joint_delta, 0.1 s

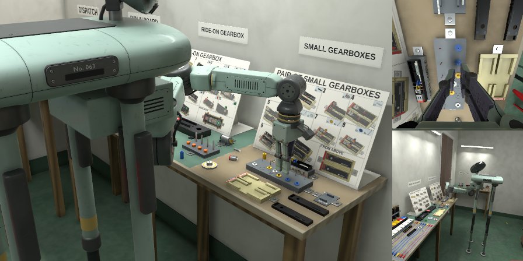R joints -47 100 84 117 78 91 20, 645 -96 61, 0 0 -100, -100 1 0, 11. Torso joints 607. Base. Camera -285 -774 628, 60 71 -37, 76 -65 -1

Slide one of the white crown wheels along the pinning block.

R447506473495482523553503 B500500500
